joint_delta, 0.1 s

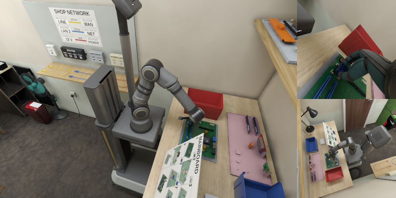R joints -30 10 -33 128 52 58 -126, 362 97 60, 0 0 -100, 2 100 0, 24, tips 13 20 104, 19 57 105, 5 57 105. Torso joints 535. Base. Camera 313 -545 839, -25 68 -69, 95 32 -3

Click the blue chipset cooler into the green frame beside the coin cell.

R502507502502507496492485t502525491i499486496m500488495
